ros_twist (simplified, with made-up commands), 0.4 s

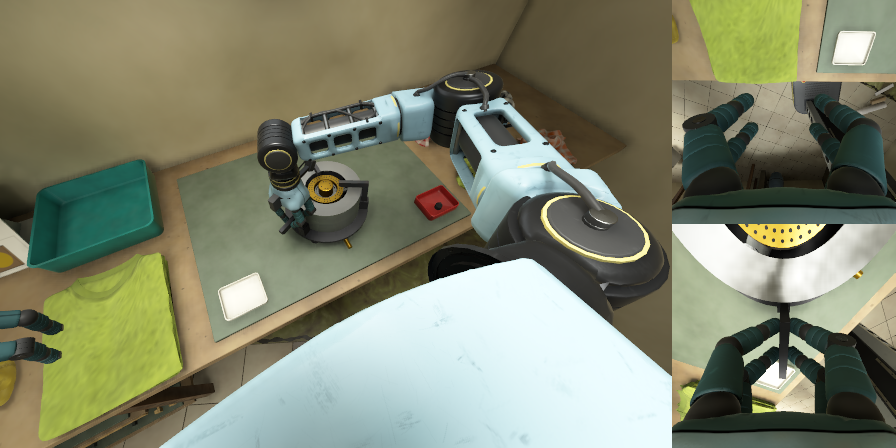R 437 -136 153, -1 1 -100, -92 -40 0, 3, tips 19 -9 130, 19 10 130, -19 8 131, -19 -11 130. L 347 293 314, 0 -2 -100, -11 -99 2, 62, tips 19 39 131, 19 -39 131, -19 -39 131, -19 39 131. Base. Head -34 59. Camera 110 -37 665, 43 -29 -86, -56 -83 0

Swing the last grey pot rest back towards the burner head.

right_twist: {linear: {x: 0.002, y: -0.001, z: 0.116}, angular: {x: -0.01, y: -0.01, z: -0.04}}
right_gripper: {position: 0.000}
right_thumb: {thumb_x: 0.000, thumb_y: 0.000, thumb_z: 0.000}
right_index: {index_x: 0.000, index_y: 0.000, index_z: 0.000}
right_middle: {middle_x: 0.000, middle_y: 0.000, middle_z: 0.000}
right_ring: {ring_x: 0.000, ring_y: 0.000, ring_z: 0.000}
left_twist: {linear: {x: 0.000, y: 0.000, z: 0.000}, angular: {x: 0.00, y: 0.00, z: 0.00}}
left_gripper: {position: 0.061}
left_thumb: {thumb_x: 0.000, thumb_y: 0.000, thumb_z: 0.000}
left_index: {index_x: 0.000, index_y: 0.000, index_z: 0.000}
left_middle: {middle_x: 0.000, middle_y: 0.000, middle_z: 0.000}
left_ring: {ring_x: 0.000, ring_y: 0.000, ring_z: 0.000}
cmd_vel: {linear: {x: 0.000, y: 0.000}, angular: {z: 0.000}}
head: {pan: 0.00, tilt: 0.00}
